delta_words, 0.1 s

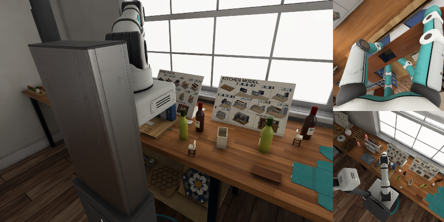R -164 515 1174, 0 100 -1, -59 -1 -81, 52, tips 0 -34 147, 102 -33 138, 20 27 147, -20 28 147, -107 -35 135. Base. Camera 614, -3 45 89, 100 6 0

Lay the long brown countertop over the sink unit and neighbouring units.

R down 3 close 15t500505498i500500500m500495499r500497499l500500500 B500500500
